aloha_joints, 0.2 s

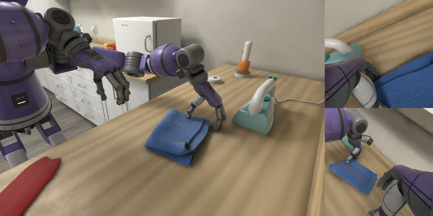R joints 138 7 -87 102 63 -83 82, 499 139 149, 14 4 -99, 95 28 15, 60, tips 15 9 124, 21 84 125, 4 84 125, -12 85 121. L joints 100 42 -43 61 52 -83 26, 667 368 24, -15 -13 -98, -94 -30 18, 82, tips 15 2 124, 21 -95 125, 4 -95 125, -13 -95 122. Torso joints 359. Camera 907 -120 371, -57 66 -49, 76 65 -1
[1.754, 0.731, -0.754, 1.060, 0.902, -1.450, 0.448, 0.85, 0.015, 0.002, 0.124, 0.021, -0.095, 0.125, 0.004, -0.095, 0.125, -0.013, -0.095, 0.122, 2.413, 0.122, -1.527, 1.781, 1.093, -1.445, 1.423, 0.63, 0.015, 0.009, 0.124, 0.021, 0.084, 0.125, 0.004, 0.084, 0.125, -0.012, 0.085, 0.121, 0.359]

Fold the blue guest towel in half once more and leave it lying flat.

[1.751, 0.730, -0.754, 1.056, 0.906, -1.454, 0.446, 0.78, 0.015, -0.004, 0.124, 0.021, -0.089, 0.125, 0.004, -0.090, 0.125, -0.013, -0.090, 0.122, 2.413, 0.122, -1.527, 1.779, 1.093, -1.444, 1.422, 0.63, 0.015, 0.009, 0.124, 0.021, 0.084, 0.125, 0.004, 0.084, 0.125, -0.012, 0.085, 0.121, 0.359]
